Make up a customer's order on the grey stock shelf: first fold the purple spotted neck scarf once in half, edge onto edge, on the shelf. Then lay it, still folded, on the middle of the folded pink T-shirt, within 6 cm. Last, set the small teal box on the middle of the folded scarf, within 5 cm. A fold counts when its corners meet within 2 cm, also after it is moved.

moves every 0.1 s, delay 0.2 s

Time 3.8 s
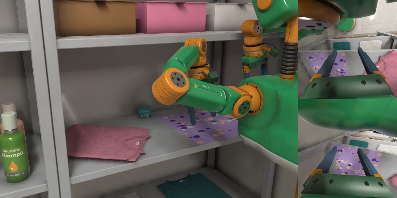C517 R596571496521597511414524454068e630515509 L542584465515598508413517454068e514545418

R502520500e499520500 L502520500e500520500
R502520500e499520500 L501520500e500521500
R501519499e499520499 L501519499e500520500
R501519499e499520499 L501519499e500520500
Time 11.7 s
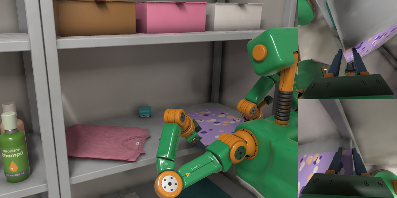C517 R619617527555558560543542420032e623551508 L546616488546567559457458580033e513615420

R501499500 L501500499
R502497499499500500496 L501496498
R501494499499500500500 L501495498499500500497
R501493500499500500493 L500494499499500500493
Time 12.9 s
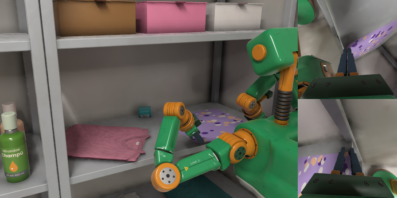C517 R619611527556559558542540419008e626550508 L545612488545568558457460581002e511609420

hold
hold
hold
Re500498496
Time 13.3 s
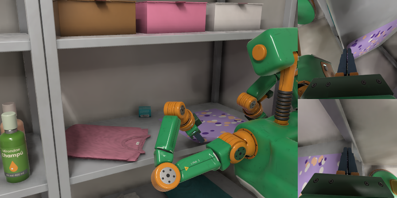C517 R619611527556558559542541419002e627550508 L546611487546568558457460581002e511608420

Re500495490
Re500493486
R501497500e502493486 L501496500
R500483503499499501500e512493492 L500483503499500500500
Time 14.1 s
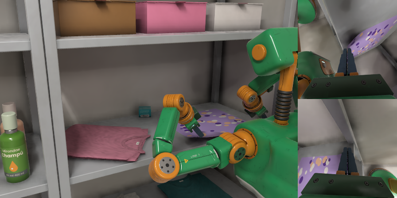C517 R618604528555561557542539418002e632546502 L545604489545569556457461582002e510598419

R497466509498499501500e505495488 L496465509498499499500
R495471512498499501500e500496488 L495470513
R493478517498498502500e496498494 L493478518499500500500
R490488524498498503500e493502504 L489487524499499501500
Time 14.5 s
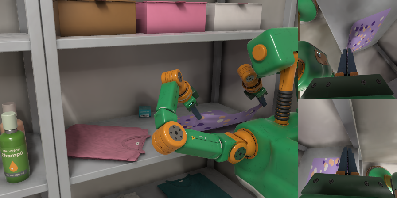C517 R616589532552565555543536417002e636544500 L543589492545572554456465583002e514577419

R487496529498498503500e490505512 L487495529
R485502532499498504500e488508516 L486502533500499501500
R485507533499497504500e488510516 L484507533e498495528
R486510532499498504500 L485510531501498501500e496501527
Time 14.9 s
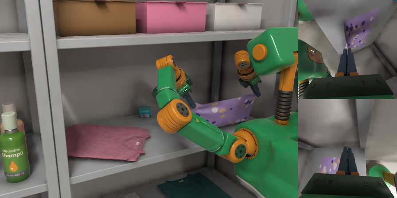C517 R612583541549570553543533416002e633545502 L538583502544573552457466584002e517565427

R486513529500498504500 L486512529501498502500e495504525
R487516527500498503500 L487515526e495506524
R489519525500498503500 L488518525e495509522
R490520523499499503500 L489520523e495510521
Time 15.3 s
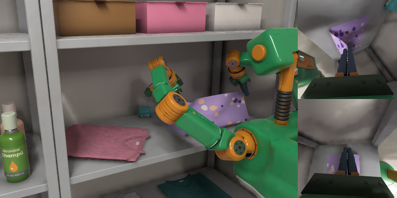C517 R605587555544573552543534416002e627550508 L531587515542574552456466584002e516565439

R491520521 L491520521
R492520518500499502500 L492519518
R493519516 L493518515
R494518513 L494517512
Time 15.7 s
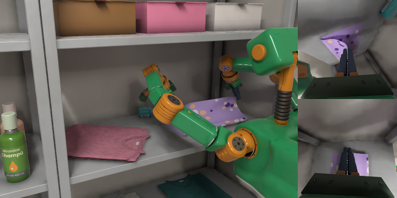C517 R599595565541575551543534416002e623555514 L526595526542574552456466583002e514568448

R496515510 L496515510
R499509505 L498508505
hold
hold
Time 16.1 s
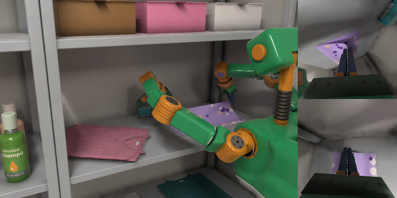C517 R596602571540576552543534417002e619560518 L522603532542574552456466583002e513571453

hold
hold
hold
hold
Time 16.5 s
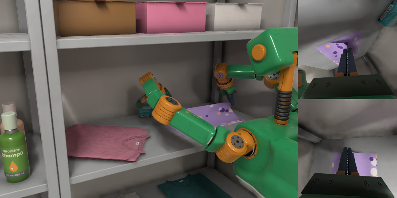C517 R596603571540576552543535417002e619560518 L522603532542574553456466583002e513571453

R501500499
hold
hold
hold
hold
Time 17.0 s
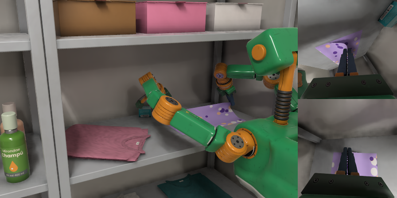C517 R596603571540576552543535417002e619560518 L522603532542574553456466583002e513571453

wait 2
R503491497 L503491497
R504482495501500501500 L504482495501500500500
R505479493 L505478494
R505479493 L505479494501500501500
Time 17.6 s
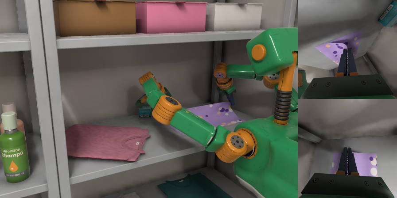C517 R596601571540576552544535417002e619560518 L522602532542574553456466583002e514570453

R504479494501500500500 L504479495e503496502
R504480495 L504479495501500500500e503497503
R504480495501500501500 L504479494501500500500e504496503
R504481494 L505480494e504496504
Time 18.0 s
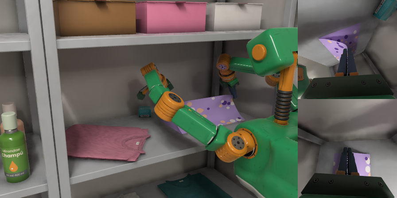C517 R597592568539575553543536417002e620557515 L524592529541574554456464582002e515568452

R503488496501500500500 L504487496501501501500
hold
hold
hold
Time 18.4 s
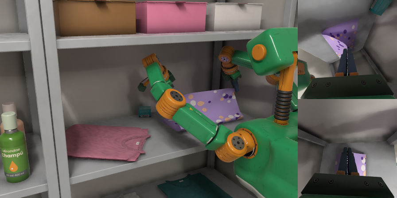C517 R598584566538575554543537418002e620555512 L525585527541573555457463582002e516566453

R502500499 L502500500
hold
hold
hold
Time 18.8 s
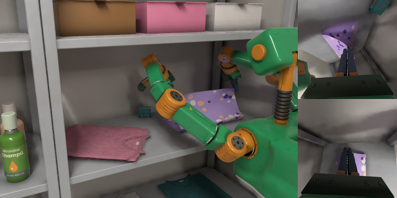C517 R598584567538575554543537418002e619555512 L525585528541573555457463582002e516566453

hold
R500507503500500501500 L500506503
R498513507 L498513507500499501500
R497516510501499502500 L496516509
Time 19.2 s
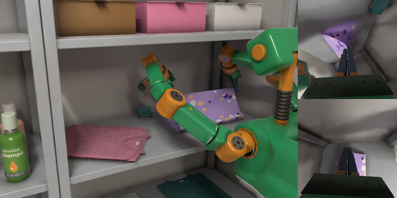C517 R598585567538575554543537418002e620555512 L525585528541573555457463582002e516566453

R496515509 L496515509501499501500
R497515508500499502500 L497514509
R497515508500499503500 L497514508501500502500
R497515509e497506504 L497515509
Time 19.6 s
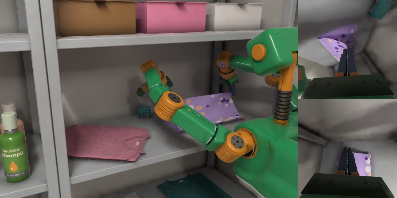C517 R596591571536575555543539418002e620557515 L522592532540573555457462582002e515568454

R497515509500499502500e495506505 L497515509
R496515509 L496515509500499501500
R496514509500499502500 L496514509
R497514509500499502500 L497514509
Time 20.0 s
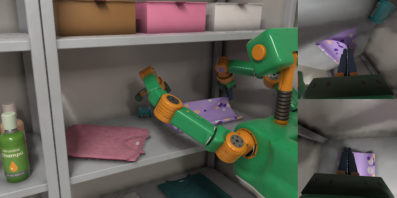C517 R594598575533577555543540419002e619560517 L520598536539574556457461582002e515571457

R497515509500500502500 L497514509501499501500
R497515509500500502500 L497514509
R497514508500499502500e498513509 L497513508
R499508505 L498509505
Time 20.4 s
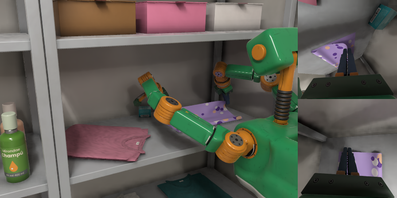C517 R592605580531578555542540419002e618563520 L518605540537574556457460581002e514573460

L501503501500500501500
hold
R502500498
hold
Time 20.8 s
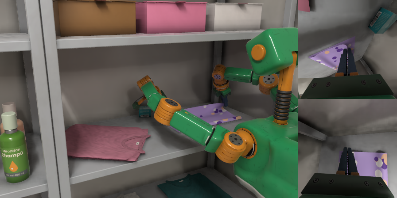C517 R591608582530578555542541419002e617566522 L517608542537574556457460581002e515575462

hold
hold
hold
hold
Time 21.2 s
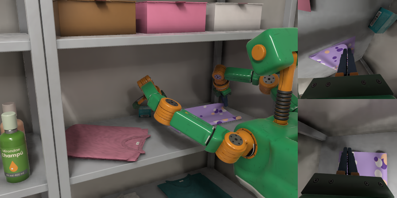C517 R591608582530578555542541419002e617566522 L517608542537574556457460581002e515575462

hold
R500499502500500500512 L500498502500500500512
R499498505501500501528 L498497505501500500528
R497498507503500501500 L497497508502500501500
R497497509505501501517 L496497510504500502512
R496498510508501502500 L496498511506500502500
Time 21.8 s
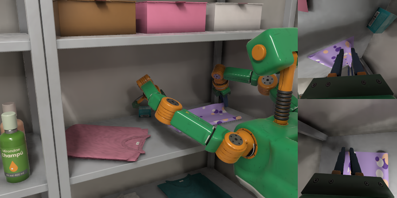C517 R590607583530578555542541419025e616567522 L516607543537574557457459581030e515575464

R496500511511501502500 L496499511508500503500
R497502510513502503500e504503505 L496502510509500503500
R497505508512502503500e505505507 L497505508509501503500
R498505506511502503500e503506506 L498505506508501503500
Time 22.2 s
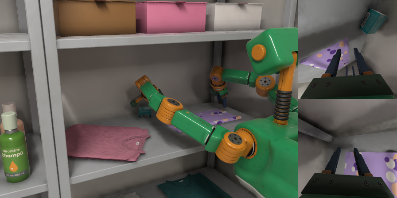C517 R588606587529572563540551424042e614569522 L514607548535570562459452577042e516577466

R499503505509501502500 L498503505507500503500
R500495502505501501500 L500495502
R502486499502500501500 L502486498502500500500
R504476494 L504476494501500500500
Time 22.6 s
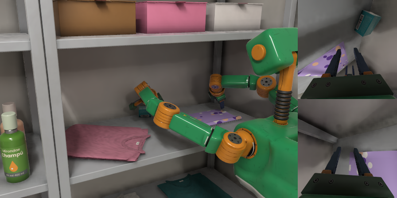C517 R586608591528562573536564432042e616570524 L512608552533564570463441572042e514579464

R506472491 L506471492
R505481493 L505480494
R503493497 L503493497
R501500500
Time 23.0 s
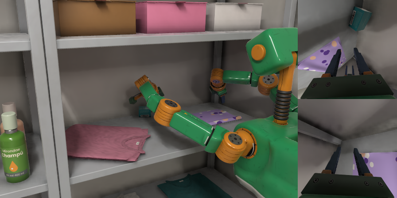C517 R586599589527561574535566433042e617567522 L512599550532563571463440571042e515576463

hold
R502500499500500500510 L502500499500499500505
R504498493499501499500 L503501496499493497500
R505497488499501499511 L504502493499487494500
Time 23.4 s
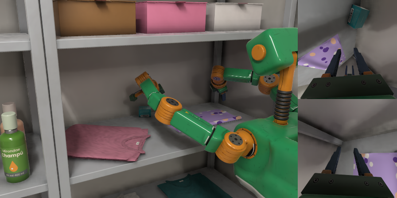C517 R587597589527561574535566433042e617566522 L513598550532563571462440571042e515575463

R505497486498500499500 L504502491499484492500
R506497486498500498510 L503502491499484492500
R506498487498501498500 L503503492499484492500
R505498487498501498509 L504503493499484492500
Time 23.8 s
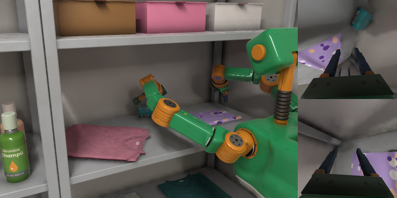C517 R588596585529562573536564432061e618564521 L513598548525561575447444564047e512574455

R505498487497501498500 L504503493499484492500
R505498487 L503502492498484492500
R506498487498500499500 L503503492498484491500
R506498487498500498500 L503503493499484491500
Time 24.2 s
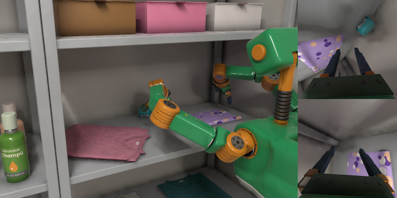C517 R589595580532563571537561430080e619562520 L514599545513559579427451548047e512572447

R506498487497501498500 L503503494499484492500e509484494
R505499487497501498500 L504504494498484492500
R505500488497501498500e500496495 L504505495498484492500
R506500488498501498500 L504506496498484492500e512485503
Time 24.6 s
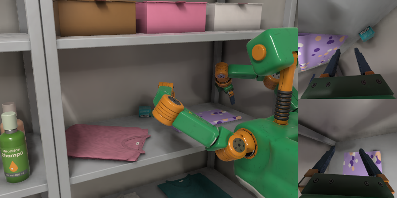C517 R591594574533564569538557428080e621560519 L515601542501559581412462529047e515566443

R506501487498500498500 L503506496499484492500e510489505
R505501487497500498500 L503506497499483492500e509491506
R505502488497501498500 L504507497499483491500e508493509
R506502489497501498500 L505507497499484491500e507494510
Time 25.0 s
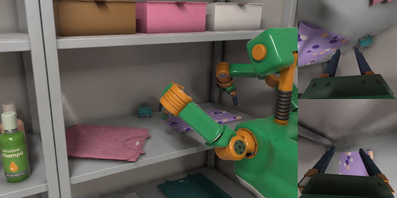C517 R593594569536565567540554426080e622558518 L516603541489561579404473507047e520559443

R506502488e501495495 L505507497498484492500e505496511
R505502487497501499500e501494494 L505507497498483492500e504499512
R505502487497501498500 L505508496499483492500e503500512
R505502488497500498500 L506508495499484492500e503500512
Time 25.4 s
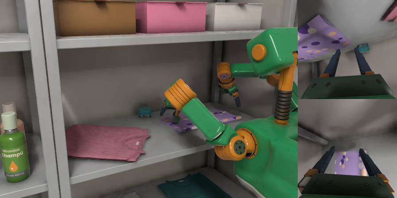C517 R595595564538567564541550424080e623557516 L517606540477564574403485483047e523557446

R505503488497500498500 L506508495499484492500e502501512
R506502489498501498500e500497496 L505507495499485493500e499504513
R504501493e499497496 L504504497500491495500e498504509
R502500497499500500500 L502501499500497498500e499502504
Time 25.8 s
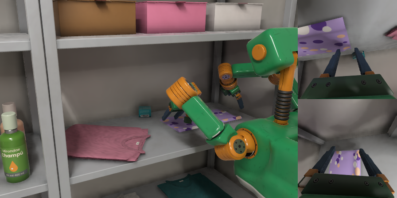C517 R597596559540568561542546421080e624555515 L519609539468568566409496459047e524556451

L501500499
hold
hold
hold
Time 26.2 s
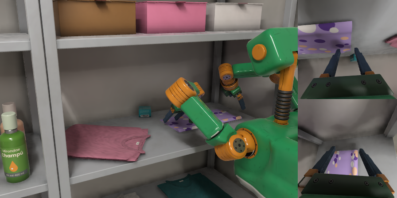C517 R597596557541569560542544421080e624554514 L520610538465569563412500452047e524557453

R501500499
R500500499
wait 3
L501504499
L502508499e495506504
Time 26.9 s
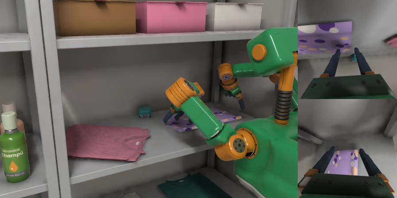C517 R597596557541569560542544421080e624554514 L520610538465569563412500452047e524557453

L502509499e494508504
L501508499e495507503
L501506499e495506503
L501505499e495506503
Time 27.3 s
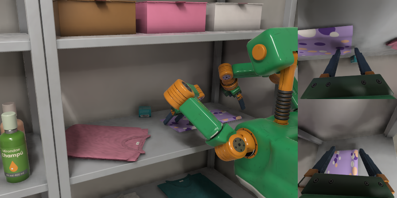C517 R597596557541569560542544421080e624554514 L520613538465569563412500452047e522559454

hold
hold
hold
L500505499499500499494
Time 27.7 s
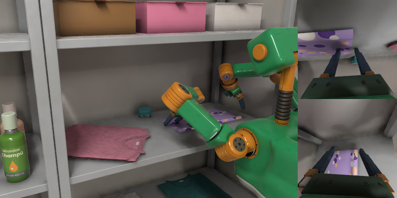C517 R597596557541569560542544421080e624554514 L520614538465569564412501452047e520561454

L500504499499500499486e496505501
L501504500
L501504501499500499497
hold
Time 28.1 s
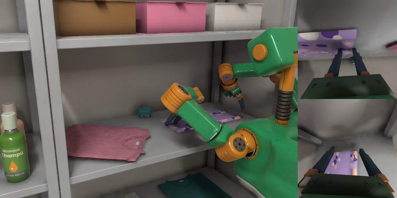C517 R597596557541569560542544421080e623554514 L520614537466569564412502452033e520562454

L500504500499500500490
L500504500498500500490
hold
L500504499499500500503
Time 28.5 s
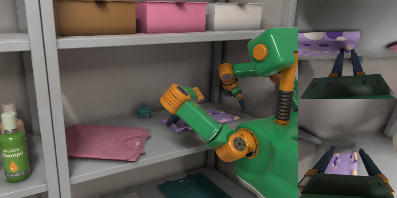C517 R597596557541569560542544421080e623554514 L520614538466569564413502452020e519562454

L500504499499500500490
hold
L500504500
L499504499499500500500
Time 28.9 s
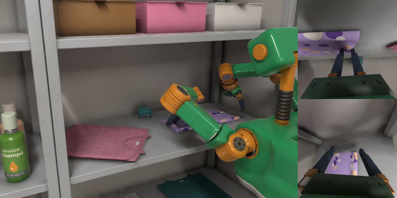C517 R597596557541569560542544421080e623554514 L520614538466569564412502452019e519562454

L499504499499500500495
L499504500499500500495
hold
hold
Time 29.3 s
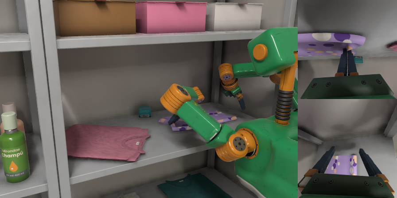C517 R597596557541569560542544421080e623554514 L520614538466569564412502452002e519562454

hold
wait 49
L498496499e498503499
L497488498499501501500e496504496
L498481497e498500494
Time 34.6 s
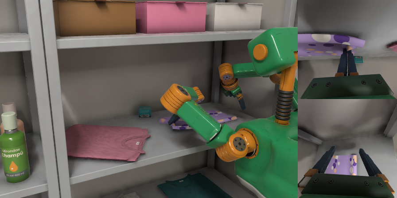C517 R597596557541569560542544421080e623554514 L520614538466569564412502452002e519562454

L499479496501501501500
L499479496
L499481497501500502500
L499489499
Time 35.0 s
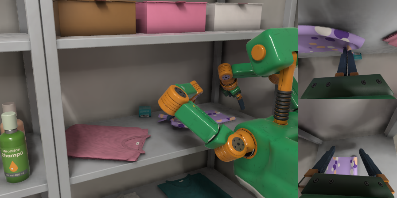C517 R597596558541569560542544421080e624554514 L519607537467569564412501453002e518563451

hold
hold
hold
hold
